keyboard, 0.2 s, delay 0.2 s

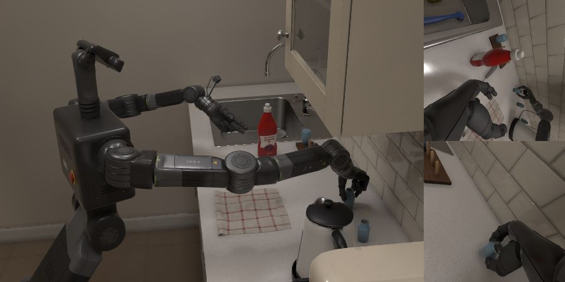R 413 918 1407, 0 100 0, 82 0 57, 30, tips 15 23 124, 24 68 125, 7 69 125, -10 40 59, -21 40 54. L 62 775 1698, 48 0 -88, -56 -77 -31, 64, tips 15 -7 124, 23 -86 126, 6 -86 125, -10 -40 66, -22 -39 59. Base. Camera 1875, -2 45 90, 100 4 0

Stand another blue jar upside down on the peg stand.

R> a3 r29 w3 i1 e1 j1 x15 little -1 1 -1
